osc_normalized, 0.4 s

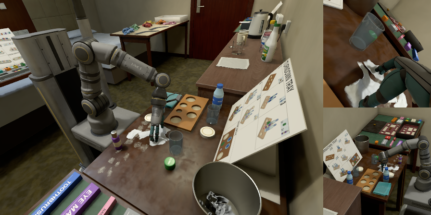R 413 11 12, 0 -1 -100, 17 -98 1, 71, tips 13 -3 104, 17 79 107, 3 82 105. Base. Camera 687 -379 481, -44 69 -58, 86 50 -7

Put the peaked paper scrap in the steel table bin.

[0.000, 0.001, -0.006, 0.006, 0.004, -0.002, -0.84, 0.000, 0.000, 0.000, -0.002, 0.006, -0.012, 0.006, 0.002, -0.001, 0.000, 0.000, 0.000]
